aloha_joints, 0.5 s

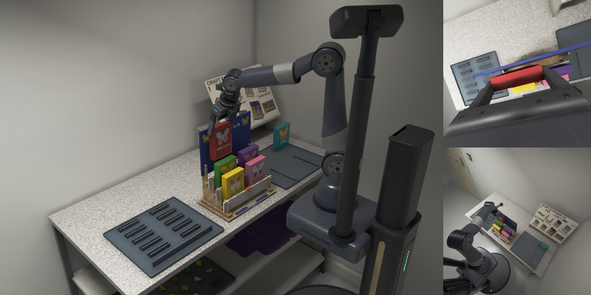R joints -23 16 86 -9 59 27, 500 156 1149, 34 -1 -94, -1 -100 0, 99. Torso joints 548. Base. Camera -543 1163 1821, 64 -62 -46, -70 -71 -2
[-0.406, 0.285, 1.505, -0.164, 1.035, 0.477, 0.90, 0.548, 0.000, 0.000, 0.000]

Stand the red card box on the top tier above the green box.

[-0.420, 0.308, 1.516, -0.170, 1.000, 0.498, 0.82, 0.548, 0.000, 0.000, 0.000]
